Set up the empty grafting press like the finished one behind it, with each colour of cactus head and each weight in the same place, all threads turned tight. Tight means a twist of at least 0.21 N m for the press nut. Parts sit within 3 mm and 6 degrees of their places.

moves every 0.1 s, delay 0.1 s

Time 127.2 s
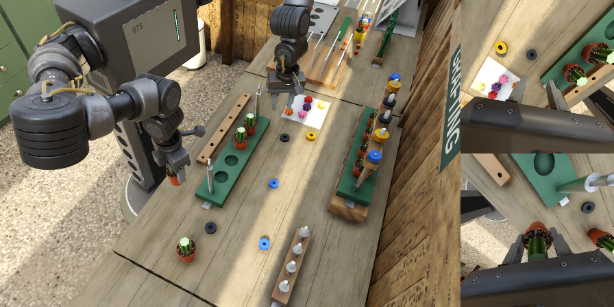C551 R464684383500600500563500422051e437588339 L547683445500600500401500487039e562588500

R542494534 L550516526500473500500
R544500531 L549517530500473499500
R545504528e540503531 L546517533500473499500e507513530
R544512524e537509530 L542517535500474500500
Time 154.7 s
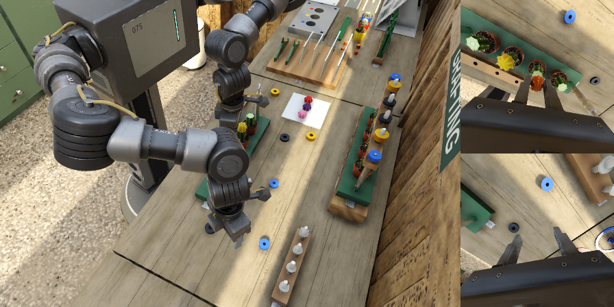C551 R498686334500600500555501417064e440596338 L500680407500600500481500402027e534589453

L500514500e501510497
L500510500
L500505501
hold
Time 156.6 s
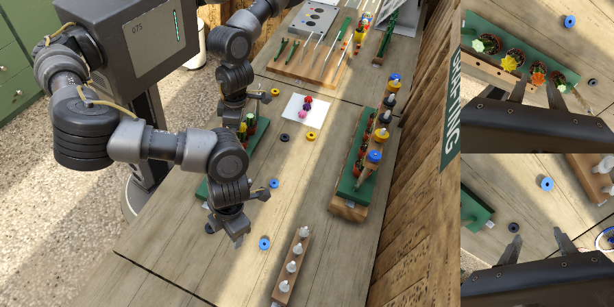C551 R498686334500600501555501417064e440597338 L505674409500600500486500401039e537582459

L549509521500485501500e529506529
L551518524500484501500
L550519526500484500500
L547519531501484499500
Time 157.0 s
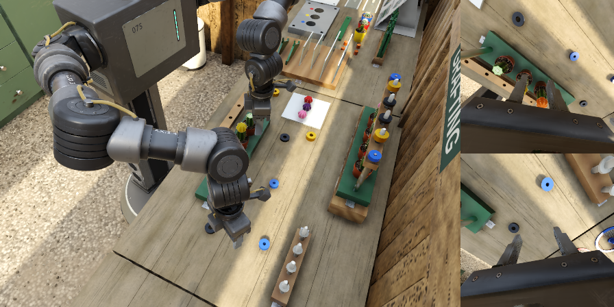C551 R498686334500600501555501417064e440597338 L525678418499600499508500400039e549586473

L545518534501484499500
L543517536500484500500
L542517538500483500500e522511541
L539517540500484500500e518510540
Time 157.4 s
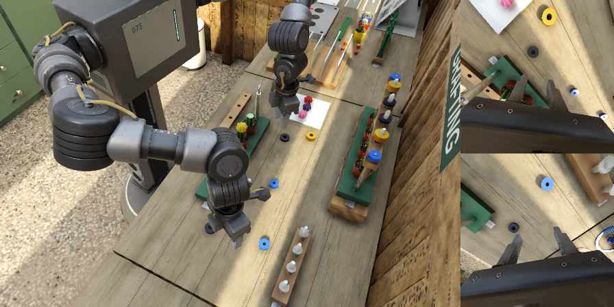C551 R498686334500600501555501417064e440596338 L544685432500600500531500405039e560592489

L535517542500484500500e517512543
L532518544500484499500
L530519544500485499500
L525518538500488500500
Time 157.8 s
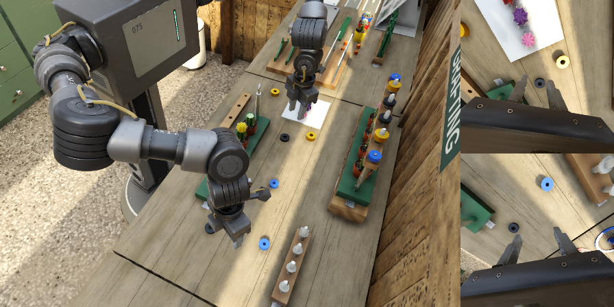C551 R498686334500600501555501417064e440596338 L559693450500600500552500415039e566598507

L520516530500490500500
L512510518500494500500
L505505509500497500500
L502501503
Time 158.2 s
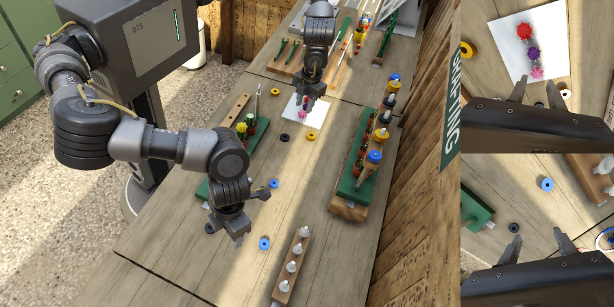C551 R498686334500600500555501417064e440596338 L566699461500600499562500422039e568602516

hold
hold
hold
hold
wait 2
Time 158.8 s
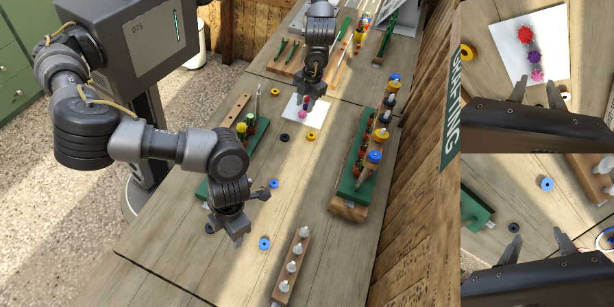C551 R498686334500600500555501417064e440596338 L566699461500600500562500422039e568602516

L499501500
L499504499
L499510499
L499515499
L499519500
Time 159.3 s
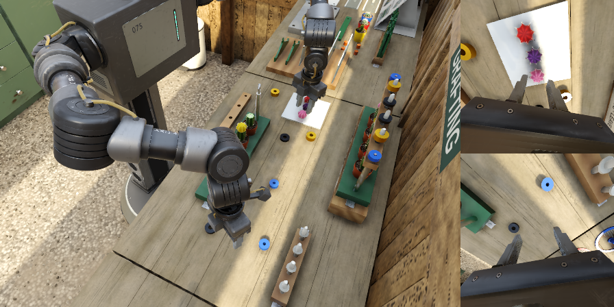C551 R498686334500600500555501417064e440596338 L566702461500600500562500422039e568605515

L500518500501500500497
L500512500
L500506500
L500502500500500499497
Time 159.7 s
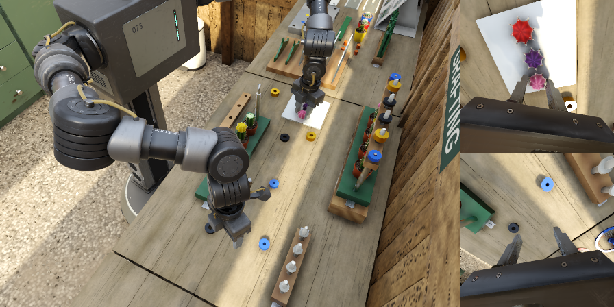C551 R498686334500600500555501417064e440596338 L566708461500600500562501422036e568608514

hold
hold
L499500500500500500497
hold
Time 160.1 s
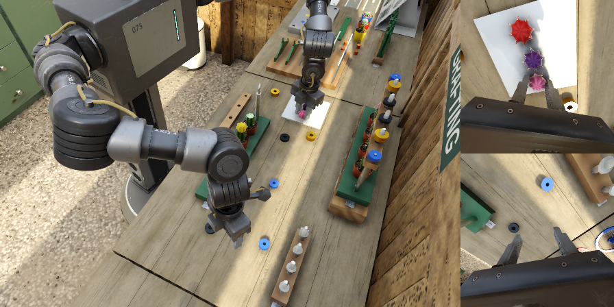C551 R498686334500600500555501417064e440596338 L566708461500600501562500422031e568608513

hold
L500500500500500500497
hold
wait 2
L500498501500500500497
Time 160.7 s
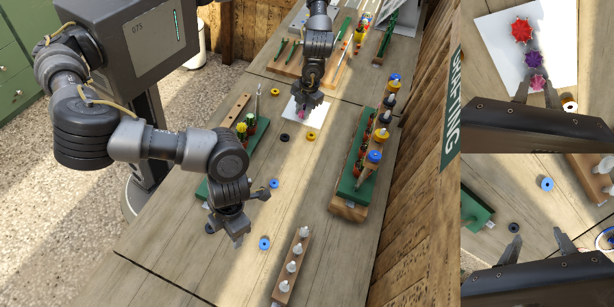C551 R498686334500600500555501417064e440596338 L566708461500600501562500422029e568608513

L500494500500500500496
L498484498500499500508
L495474494
L488467486500499500508
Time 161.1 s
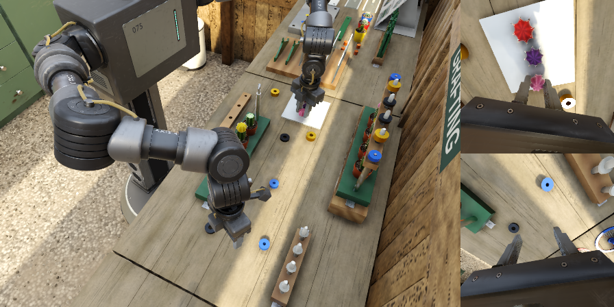C551 R498686334500600500555501417064e440596338 L565702460500600500563500422027e568605514

L481465478
L473468471500499500500
L468472467500498501500e490480468
L463474469500498501500e488479467
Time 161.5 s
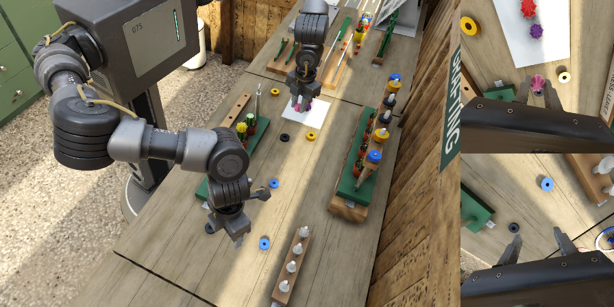C551 R498686334500600500555501417064e440597338 L555689449500600500565500424026e565596504

L460475474500498500500e486475469
L455478480500498500500e484474471
L451482485500498500500e483479471
L449485491500498500500e485485475
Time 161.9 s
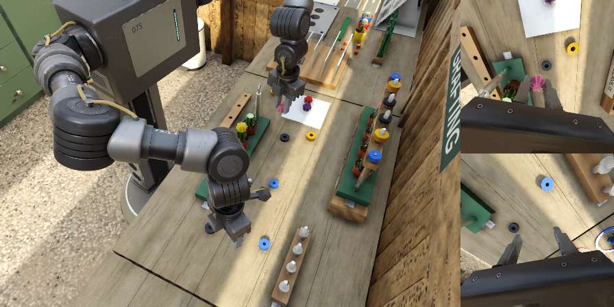C551 R498686334500600500555501417064e440597338 L536680440501600500567500426026e558586491

L451488496500498501500e486488478
L459493500500498501500
L468496501500498501500
L480499501
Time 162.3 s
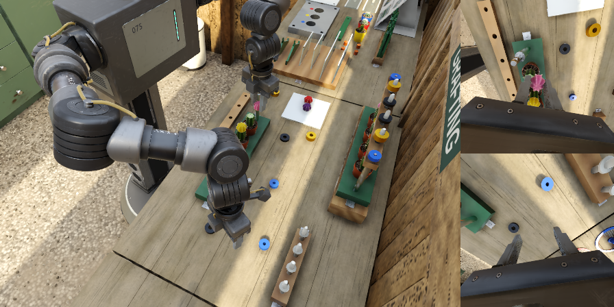C551 R498686334500600501555501417064e440597338 L519676438501600500569500428026e553583483

L490501501
hold
L499500500
hold
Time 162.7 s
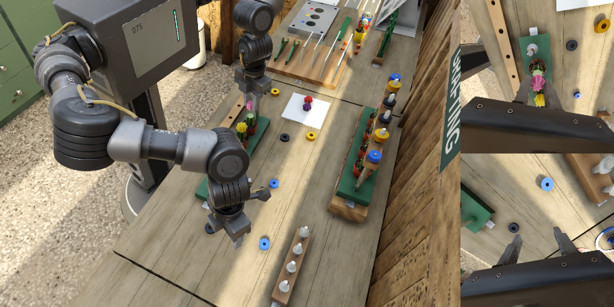C551 R498686334500600500555501417064e440597338 L516676439500600500569500428026e553583481

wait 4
L500501500
L500504500
L500510500
L500515500
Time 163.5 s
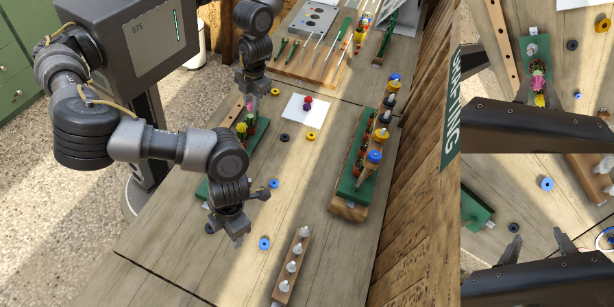C551 R498686334500600500555501417064e440597338 L516678439500600500569500428026e553584481

L500516500
L500514500
L500510500
L500505500
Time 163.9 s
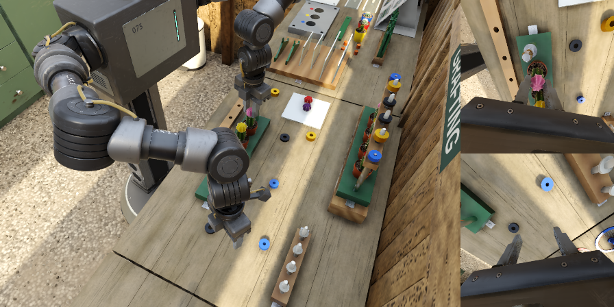C551 R498686334500600501555501417064e440597338 L516684438500600500569500428026e554589479

hold
hold
L500500501500500500513
hold
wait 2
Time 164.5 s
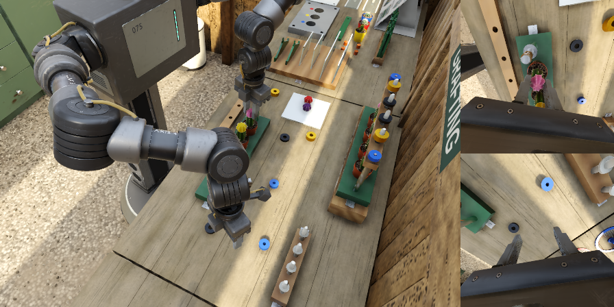C551 R498686334500600501555501417064e440597338 L516684439500600500569500428033e554589479

hold
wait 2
L500497500
L500493500
L501481501
